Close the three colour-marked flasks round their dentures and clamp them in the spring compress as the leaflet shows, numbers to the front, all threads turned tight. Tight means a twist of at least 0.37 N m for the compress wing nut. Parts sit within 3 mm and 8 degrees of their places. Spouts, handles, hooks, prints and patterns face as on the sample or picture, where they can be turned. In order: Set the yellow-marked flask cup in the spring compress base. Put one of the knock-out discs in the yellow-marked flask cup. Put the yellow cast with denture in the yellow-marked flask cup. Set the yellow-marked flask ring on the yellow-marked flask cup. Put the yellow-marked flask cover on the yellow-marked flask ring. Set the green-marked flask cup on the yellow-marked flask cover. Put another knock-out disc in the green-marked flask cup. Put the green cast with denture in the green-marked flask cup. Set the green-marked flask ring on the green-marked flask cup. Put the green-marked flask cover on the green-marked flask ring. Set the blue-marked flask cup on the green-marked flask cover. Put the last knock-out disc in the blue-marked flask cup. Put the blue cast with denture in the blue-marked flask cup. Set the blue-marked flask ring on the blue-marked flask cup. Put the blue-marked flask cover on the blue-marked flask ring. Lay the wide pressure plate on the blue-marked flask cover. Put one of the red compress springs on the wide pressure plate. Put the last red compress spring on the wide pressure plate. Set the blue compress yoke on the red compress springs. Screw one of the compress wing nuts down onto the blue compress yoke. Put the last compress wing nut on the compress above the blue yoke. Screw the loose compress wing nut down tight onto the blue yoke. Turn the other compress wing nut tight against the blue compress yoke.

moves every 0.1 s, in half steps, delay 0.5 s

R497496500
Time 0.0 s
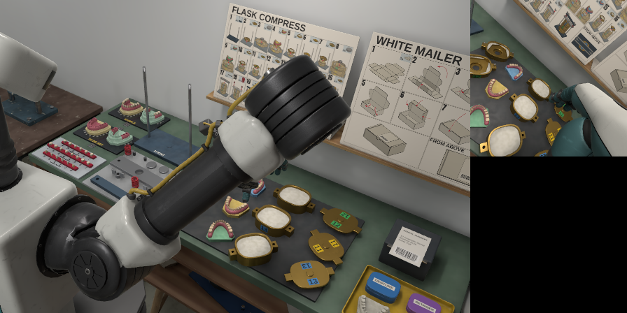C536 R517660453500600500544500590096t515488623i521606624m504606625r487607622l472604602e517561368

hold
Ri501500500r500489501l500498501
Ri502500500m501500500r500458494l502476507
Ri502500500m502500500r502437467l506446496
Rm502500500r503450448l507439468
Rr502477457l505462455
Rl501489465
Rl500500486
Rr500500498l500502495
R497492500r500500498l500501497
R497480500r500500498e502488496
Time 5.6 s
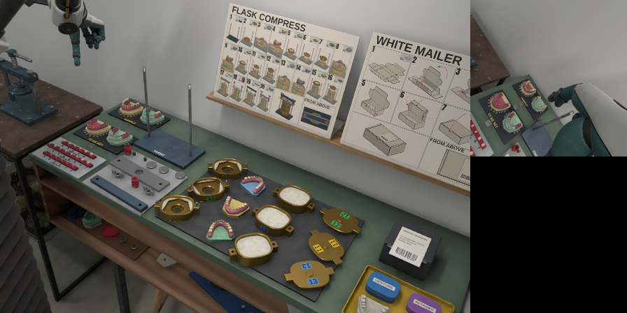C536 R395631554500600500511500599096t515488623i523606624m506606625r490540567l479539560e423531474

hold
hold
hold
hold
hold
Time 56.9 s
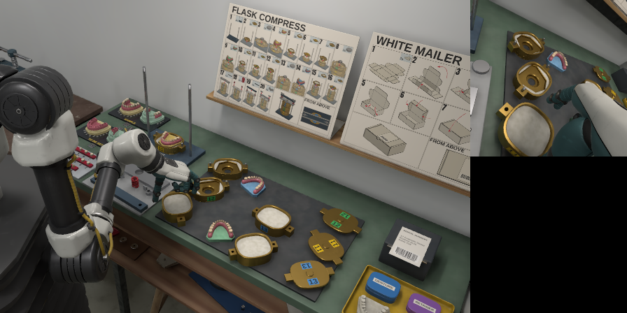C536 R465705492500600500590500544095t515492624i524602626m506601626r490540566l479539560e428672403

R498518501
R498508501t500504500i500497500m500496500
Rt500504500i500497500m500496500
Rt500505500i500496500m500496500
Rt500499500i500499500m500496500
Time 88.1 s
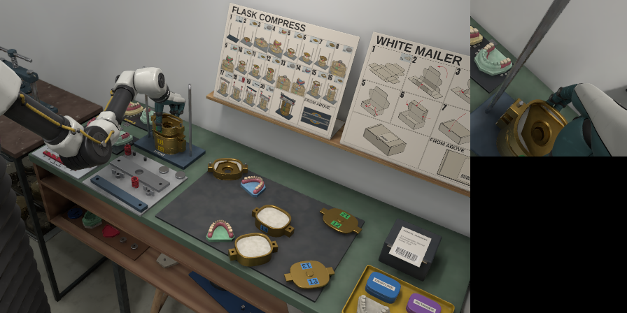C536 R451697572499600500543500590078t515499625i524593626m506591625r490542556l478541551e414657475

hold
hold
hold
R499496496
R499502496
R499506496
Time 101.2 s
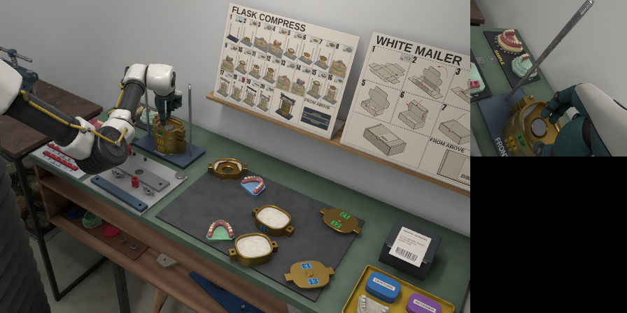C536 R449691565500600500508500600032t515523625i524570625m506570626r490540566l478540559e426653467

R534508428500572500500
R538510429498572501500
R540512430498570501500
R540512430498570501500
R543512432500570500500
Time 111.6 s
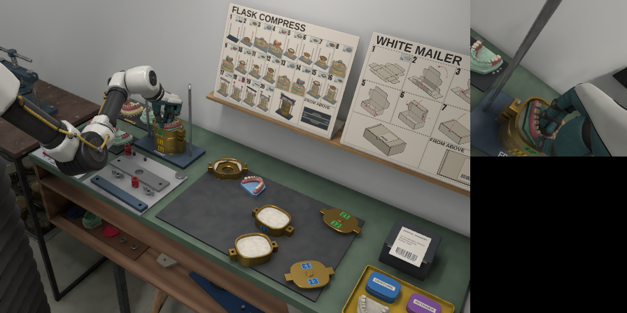C536 R450695569500600500556500583010t515530625i523555626m507555626r490544556l478542551e412659472

R497484497l500500502
R498464494500502500500r500500502l500500502
R496450480500510500500t500501500
R494454456500524500500
R494468429500538500500t500488500i500512500m500512500r500500502l501500502
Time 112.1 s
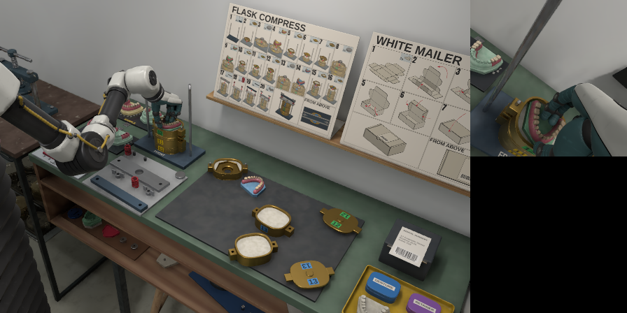C536 R450695569500600500556500583030t515523624i523568625m507568626r490542560l478540554e412659472

R498480413500550500500t500476500i500524500m500524500
R509490406500556500500t500470500i500528500m500531499r500500502
R519496405500560500500t500477500r500499501
R534502409500558500500i500511499r500499501
R549508415498558501500
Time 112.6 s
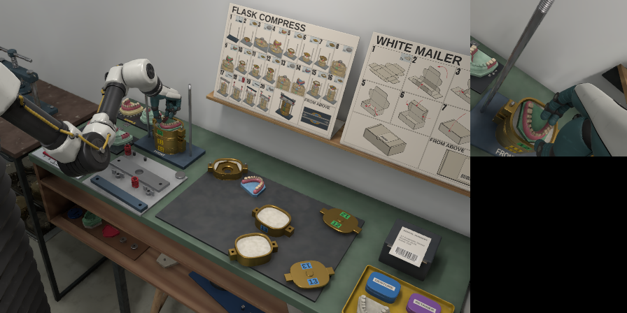C536 R449689565500600500561500579028t515525624i523568625m507568626r490541563l478539558e414659470

R561512422498556501500
R566514425498558499500i500501500
R567514427498556499500
R565514428500556500500
R569514426500556500500
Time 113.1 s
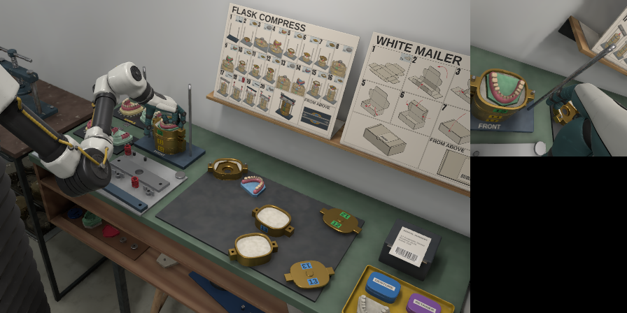C536 R452687544500600501589500546092t515492624i524599626m507601625r490540566l479539560e418661455

R569514426500556500500
R569514426498556499500
R567512427499554498500
R567512427500554500500
R569512426500556500500
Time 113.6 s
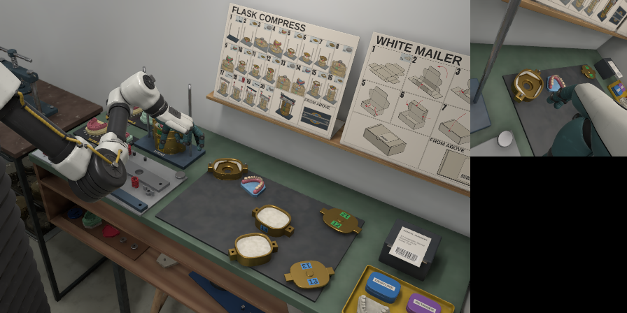C536 R467691527500600500600500502095t515492624i524602625m507602625r490540566l479539560e430654446

R569514428500556500500
R569514426498556501500
R565514429500552500500
R557514436500548500500
R546522450499538498500
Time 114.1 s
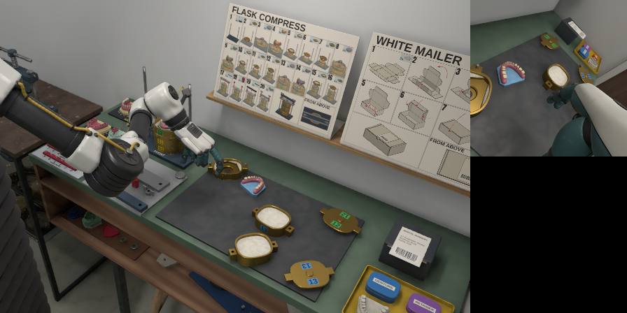C536 R484695509500600501591500459095t515492624i524602625m507602625r490540566l479539560e441642440

R528534467498524499500
R512536482498512501500
hold
hold
R496496501
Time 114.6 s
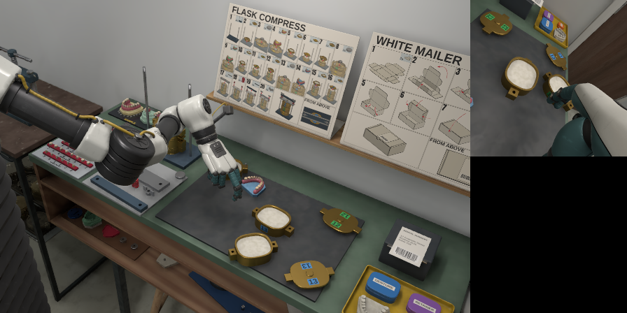C536 R500699493500600501565501424095t515492624i524602625m507602625r490540566l479539560e446634440

hold
hold
B500500499
B497495491
B493488478
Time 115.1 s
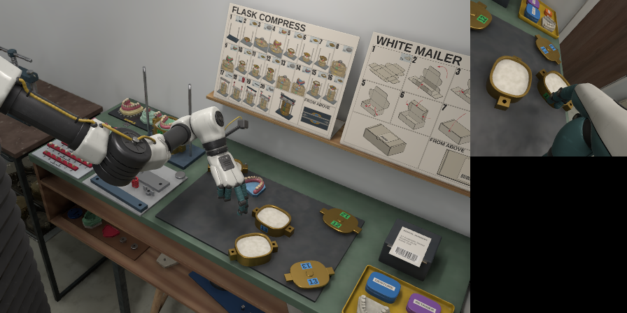C536 R504705489499600500556500417095t515492624i524602625m507602625r490540566l479539560e443639444

B488480465
B486477458
B487477460
B491483470
B496492486
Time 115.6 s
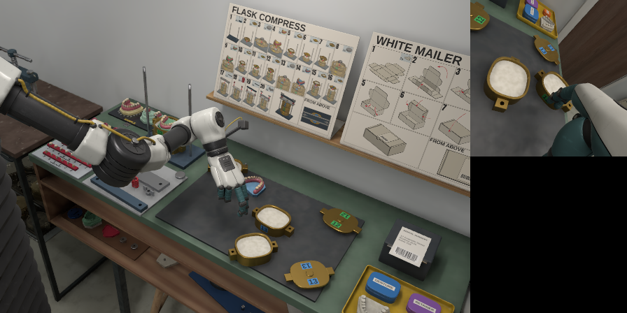C536 R505705486500600500554500416095t515492624i524602625m507602625r490540566l479539560e444639443

hold
hold
hold
hold
hold
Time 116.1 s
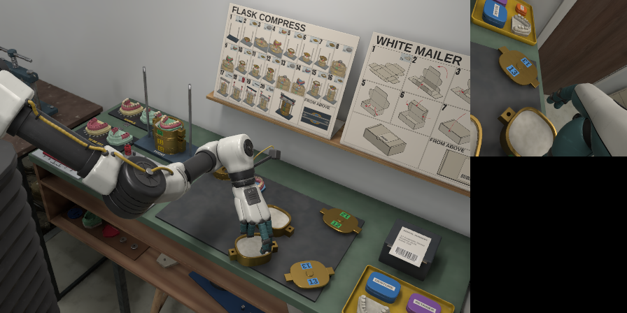C536 R520706456499600501544501410095t515492624i524602625m507602625r490540566l479539560e453639422

hold
hold
hold
hold
hold
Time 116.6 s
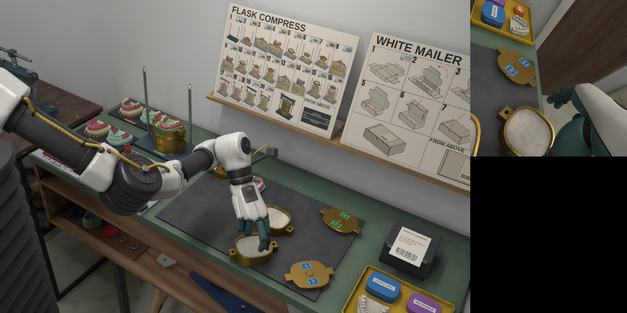C536 R519705457500600500544500410095t515492624i524602625m507602625r490540566l479539560e453639421

hold
R500522500
R500546500
R496558502
R496546502t500505500i500494500m500494500
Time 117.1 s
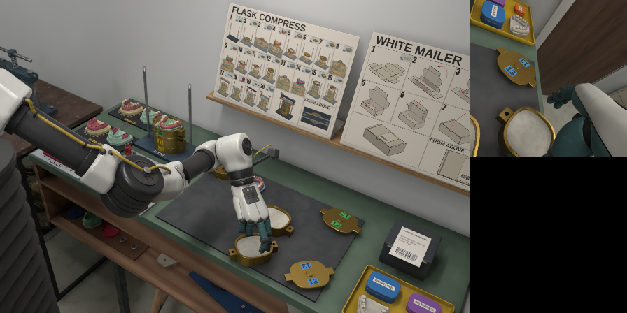C536 R519705457500600500544500410095t515492624i524602625m507602625r490540566l479539560e453639421

R498528501
R497512499t500505500i500495500m500494500
Rt500504500i500501500m500494500
Rt500505500m500494500
Rt500501500i500498500m500499500
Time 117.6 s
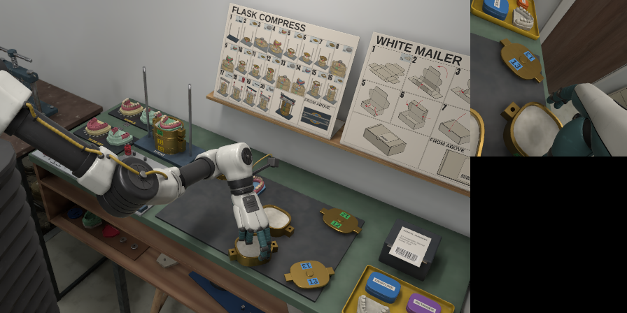C536 R519713457499600500544500410094t515492624i524601625m507601625r490540566l479539560e449644426

Rt500518501i499489501m499492500r500500499l500500499
Rt501536499i499480501m499483499r500500497l500500497
Rt502550493i499475500m499476497
Rr500500497l501500497
R497486499t502549492i499475500m500476496r500500497l501501498
R498468501l501501498
R499432503r500500497l500500498
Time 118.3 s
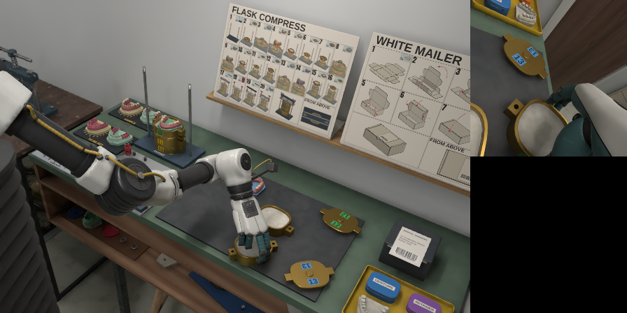C536 R519716457500600500544500410080t516499624i523595625m506593625r490540565l479539559e447646429

R500390504
R495364509500498500500t503548492m499475496r499500497l500500498
R492364517500496500500
R487392534500492500500
R483432551500490500500t504548492i498474499r500501499l500501498
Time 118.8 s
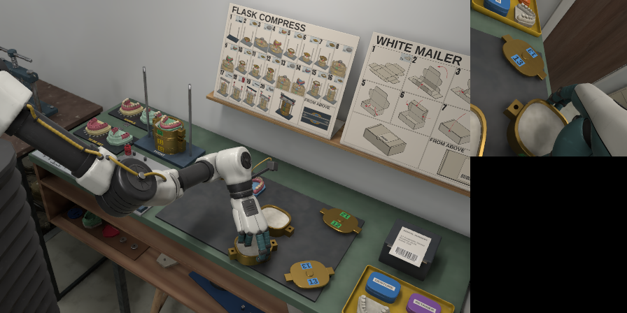C536 R519714457499600500544500410078t515501625i524595625m507593625r491540561l479540555e448646428

R471468572501480502500
R456490587501468502500
R439494595500456500500r500502499l500501499
R428492593499450498500
R421488588499446498500
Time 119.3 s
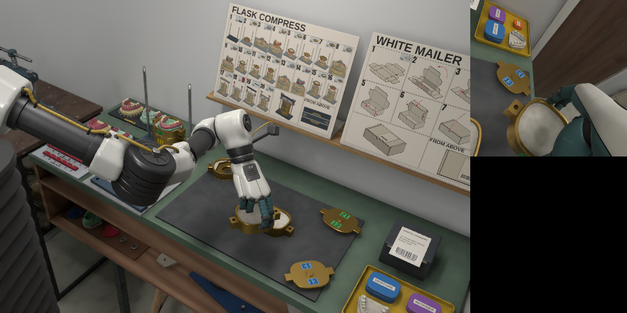C536 R518689461500600500547500412078t515501625i524595625m507593625r490540558l479540553e460627417

R421486583500444500500
R423486582500444500500
R423486584502444499500
R423486584502446499500
R422486585500444500500
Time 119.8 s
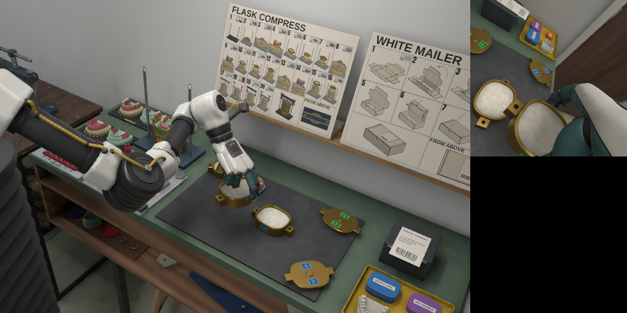C536 R507687482500600500571500429078t515501625i524595625m506593625r490542556l478542551e452641426

R422486585500444500500
R422486585500444500500
R423486582502446499500
R423486582503446501500
R423486582501446502500
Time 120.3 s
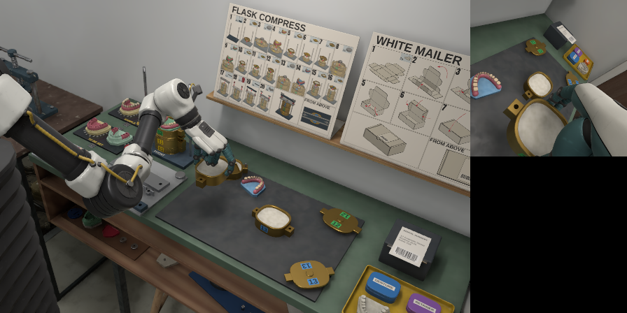C536 R489685501500600500594500467078t515501625i524595625m506593625r490542556l478542551e439654434

R423486584500446500500
R422486587500444500500
R425488588502444499500
R433490591502444499500
R444492595503444501500
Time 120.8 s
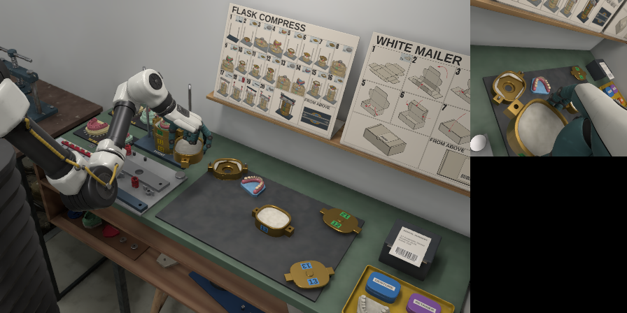C536 R471683521500600500599500511078t515501625i524595625m506593625r490542556l478542551e423663445

R455496601501444502500
R465498605501444502500
R480500603502446499500
R498502599502448499500
R512508582502456499500
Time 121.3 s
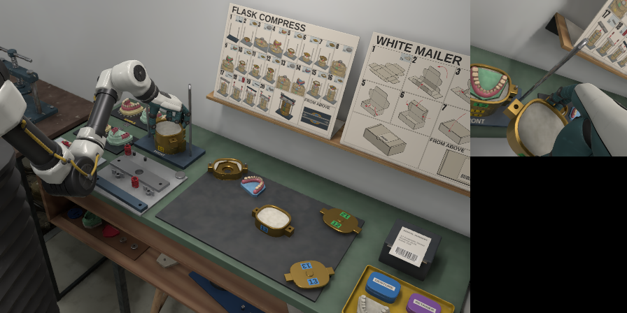C536 R454682542500600499584500554078t515501625i524595625m506593625r490542556l478542551e408665458

R517516558503468501500
R513516529503482501500
R507506510
hold
R498492496500500500500
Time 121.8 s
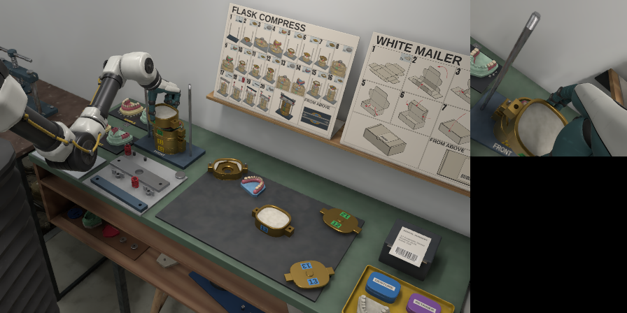C536 R449683566500600499553501585078t516501625i524595625m506593625r490542556l478542551e406658473

hold
hold
hold
hold
hold
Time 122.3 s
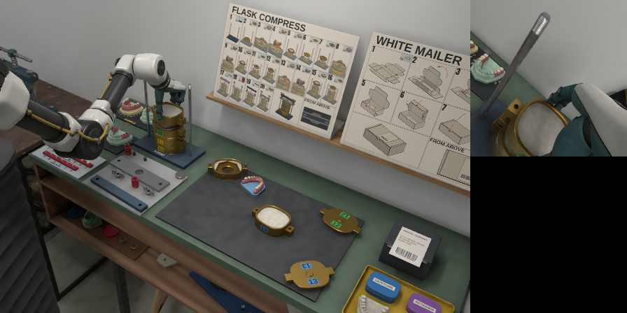C536 R452686572500600500543500590078t516501625i524595625m506593625r490542556l478542551e409653479

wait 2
R498496496
R498500495
R498504495
R496504495502502499500
R497504497
R497506497
R497504499
R497504499
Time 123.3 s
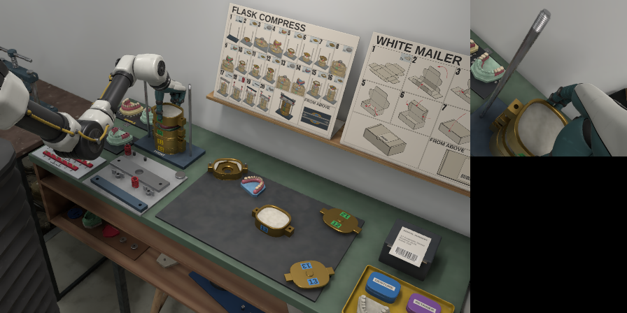C536 R452687572500600500543500590078t516501625i524595625m506593625r490542556l478542551e410653478

R497504499
R499504498
R497504497t502548492i497474499m500475496
hold
R497498497
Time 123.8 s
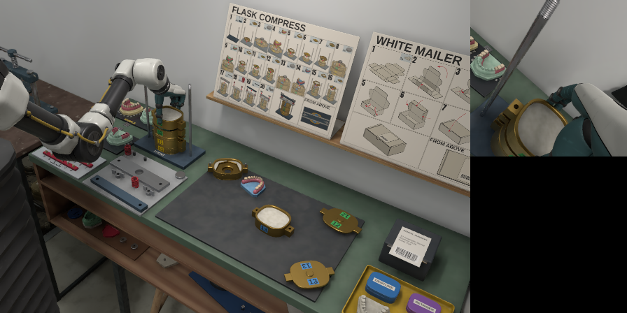C536 R452690572500600500544500590078t516501625i524595625m506593625r490542556l478542551e409654477

hold
hold
Rt501534497i499482500m500483498
R499496498t500510501i500495501m500495500
R499494498t500499500i500501500m500501500
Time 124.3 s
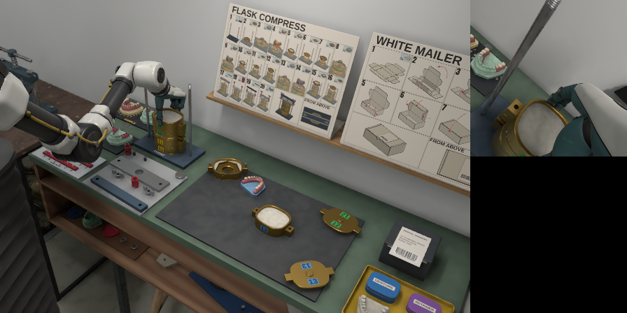C536 R452692572500600500544500590078t515501625i523595625m506593625r490542556l478542551e409655477

Rt500497500i500503500m500503500
Rt500496500i499505500m500506500
Rt500494499i500505500m500508500r500498503l500499501
Rt500496500m500505500r500498506l501498505
Rr500498505l500498504
Rl501499506
R497484497r500500502
R496464495r500500502l501499504
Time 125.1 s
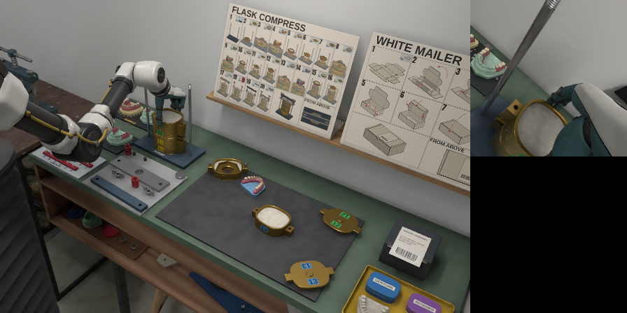C536 R452691572500600500544500590086t515496625i523598625m507596625r490542556l478542551e409654477

R491450480500502500500r500500502l500500502
R481452456500506500500r500500502l500500501
R479466422500508500500t500503501i500497501m500498501r500500502
R491478395500510500500t500513503i500493502m500493501r500501500l500500499
R515488380500512500500t500505501i500497501m500497500r500500501l500499500
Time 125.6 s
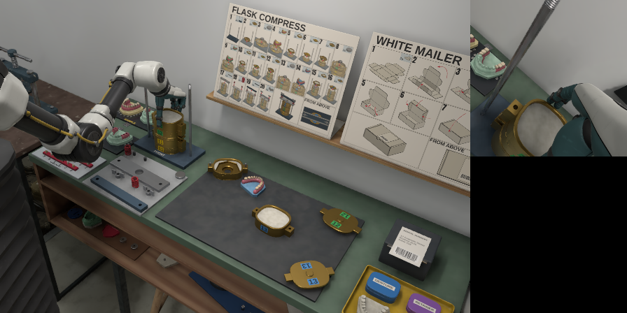C536 R452691572500600500544500590094t515492624i523602625m507601625r490540562l479540557e409654477

R539496376498514501500t500515502i500493501m500493500r500500499l500500498
R562506383498514501500t501524501i499488501m500488500r500500497l501500497
R581516396498512501500t500496499i500503499m500501500r500500501l500500501
R593522409500512500500t500483497m500508499l500500502
R598526415500512500500i501510498r500500502l500500502
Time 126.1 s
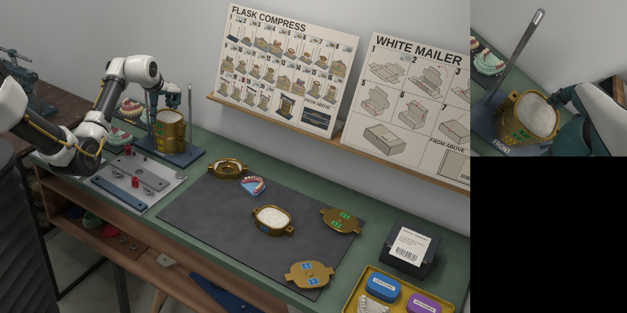C536 R449683560500600501548499588088t515496625i523599626m507599626r490540565l479539559e410660467

R602528418500512500500t500491498r500500501l500500501
R601528422500512500500
R602528424500512500500
R602528424500512500500
R604528423500510500500
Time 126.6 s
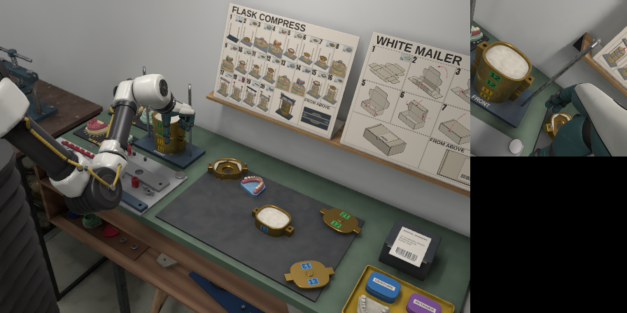C536 R464685534500600501557499582077t515503627i523596626m507595626r490540565l479539559e429661440

R604528423499510498500
R604528423499510498500
R602530424500512500500
R603530422500512500500
R601528422500512500500
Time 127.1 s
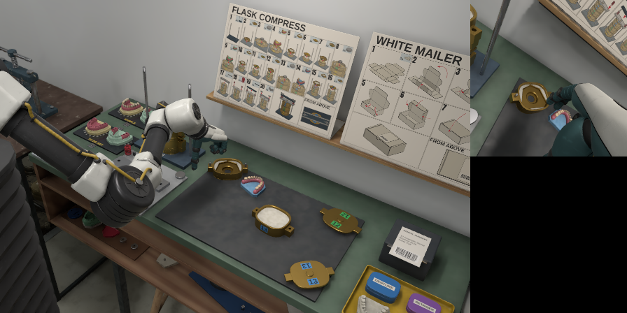C536 R489692515500600501564500576090t515495625i524600625m507600625r490540566l478539560e450642418

R593526428499510498500
R575520443499508498500
R548514461499506498500
R521504482
R502498495
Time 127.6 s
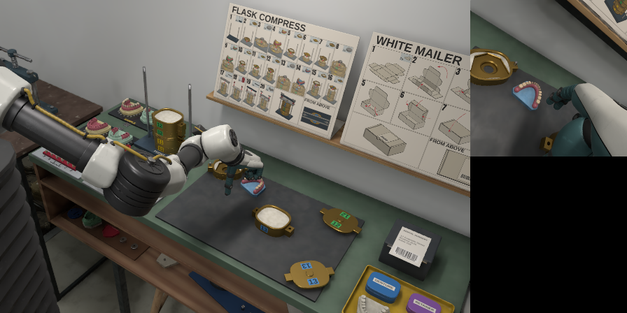C536 R513700498499600501571500571090t515495625i524600625m507600625r490540566l478539560e458628412

hold
hold
hold
hold
R495496502
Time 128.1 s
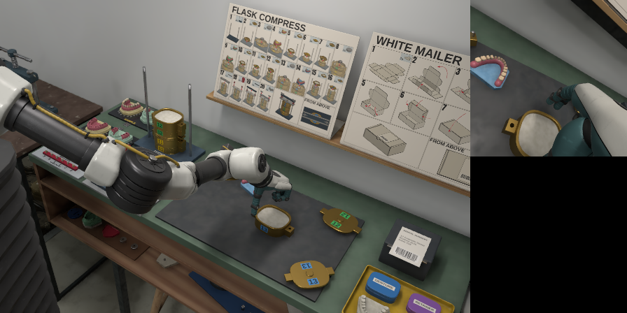C536 R530705485500600501575500566090t515495625i524600625m507600625r490540566l478539560e458629414

hold
hold
hold
hold
B499497501
B498492502
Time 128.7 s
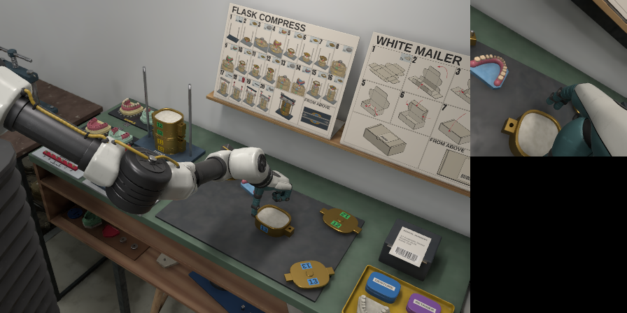C536 R530705486500600500575500566090t515495625i524600625m507600625r490540566l478539560e458629414

B497487504
B496481506
B495476507
B494471509
B493467510
B492464511
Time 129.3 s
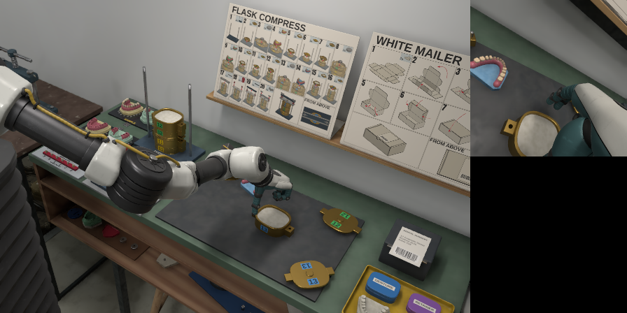C536 R531705486500600500575499567090t515495625i524600625m507600625r490540566l478539560e459629414

B492461511
B492459512
B492458513
B491458513
B491458513
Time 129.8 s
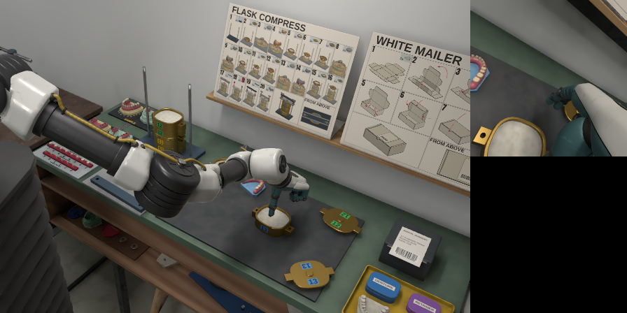C536 R543705486500600500573500569090t515495625i524600625m507600625r490540566l478539560e471629412

B491459512
B492461512
B492464511
B493467510
B494472508
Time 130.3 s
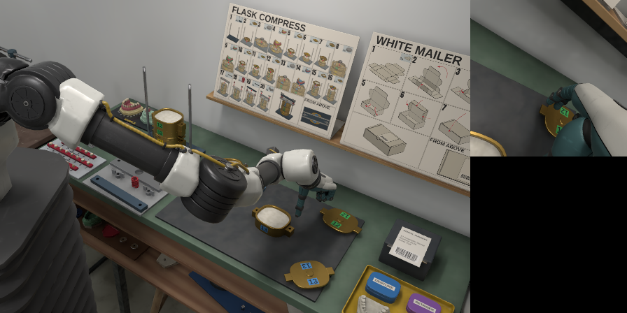C536 R560705487500600500570500572090t515495625i524600625m507600625r490540566l478539560e492629410

B495476507
B496481506
B497486505
B498492503
hold
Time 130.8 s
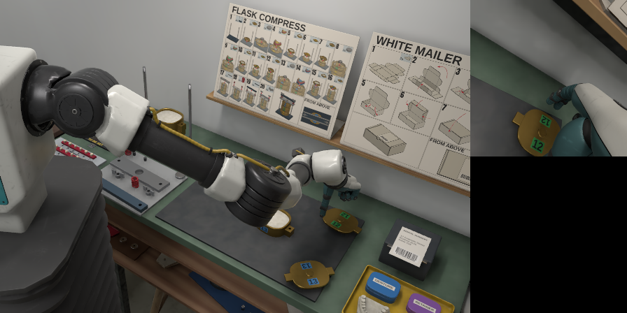C536 R576705488500600501567500575090t515495625i524600625m507600625r490540566l478539560e512629409

hold
hold
hold
hold
R503516495
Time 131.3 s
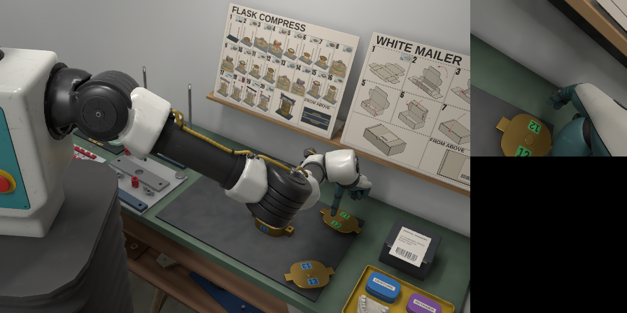C536 R582705489500600501565500576090t515495625i524600625m507600625r490540566l478539560e521629408

R504534493
R502556493
R499562498
R496556499
R496538499
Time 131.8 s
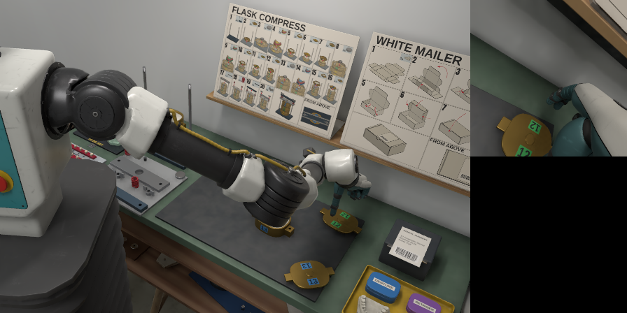C536 R582705489500600500565500576090t515495625i524600625m507600625r490540566l478539560e521629409

R496518499
R496506499t500504500i500495500m500494501
R496500499
R498498499498500501500t500504500i500495500m500495500
Rt500498500i500495500m500496500
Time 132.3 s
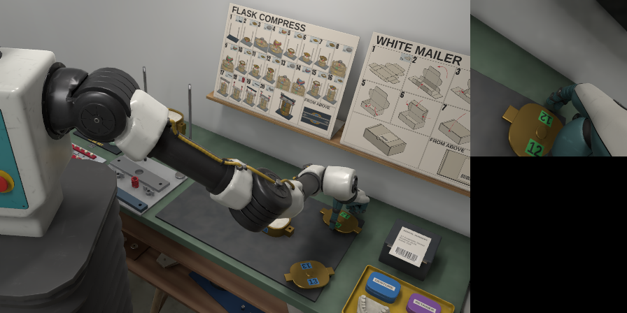C536 R583718488500600501565500576090t515495625i524600625m507600625r490540566l478539560e514640415

Ri500495500m500496500
R496496499t500507501i500498500m500498500
Rt500520501i499493501m500493500r500500497l501501498
Rt501531500i499487501m499487499
Rt501531500i499485501m499485499r500500497l501500497
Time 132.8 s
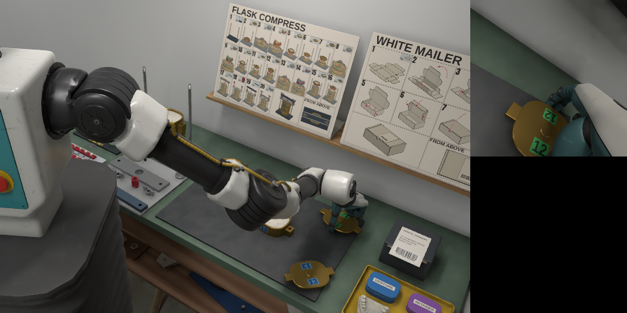C536 R583720488500600500565500576082t515497624i524594625m507594625r490540566l478539560e513642418

Rt501529499i499483500m499484498r500500497l500500498
R496488501l500500498
R492474502r500500497l500500498
R471458515r500500497l501501498
R439440534500502500500
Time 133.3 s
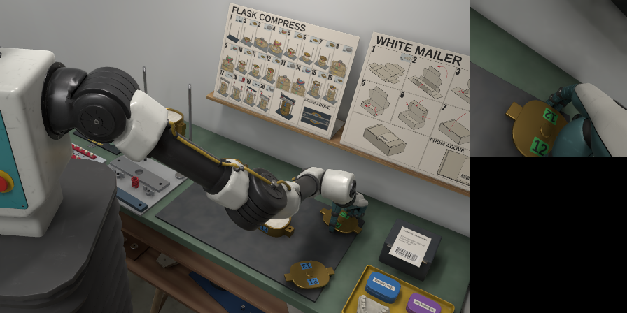C536 R583720488500600500565500576078t515500625i524593625m506593625r490540564l479540558e513642418

R409430551500504500500r500501497l500501498
R391436561500506500500
R385446564502506499500
R382456567502506499500t501530499r499501499l500501498
R387460568500504500500
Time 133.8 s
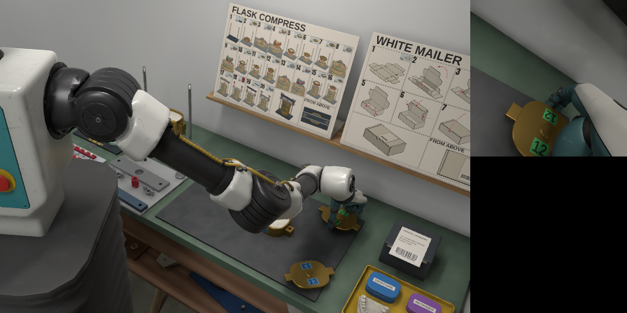C536 R581717490499600500565501576078t515499625i524592625m506592625r491540559l479540554e514640415

R392462565500504500500
R407468554500504500500m500486499r500502499
R428474540
R453482524
R478486511
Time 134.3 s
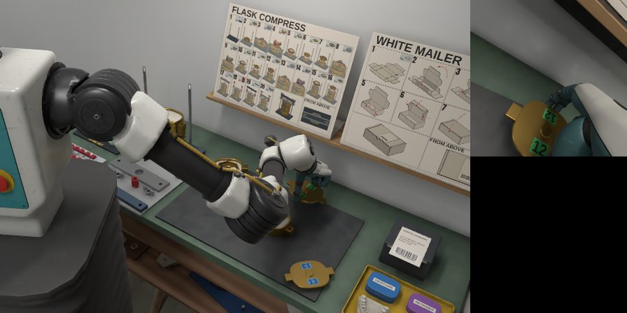C536 R556706504500600500569500572078t515499625i524592625m506592625r490541557l479541552e513642410

R492490502
hold
hold
B500500501
B496503511
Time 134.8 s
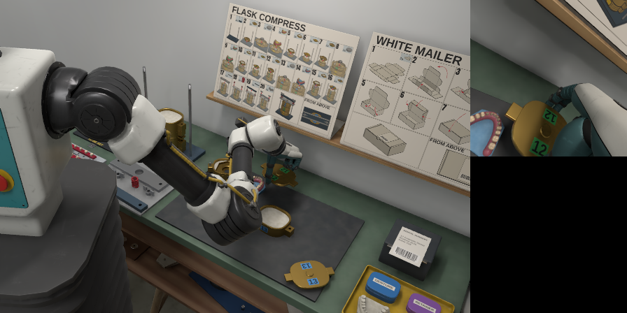C536 R538701514500600500571500571078t515499625i524592625m506592625r490543556l478542551e502653417

B490507528
B483511546
B479514558
B477515563
B479514559
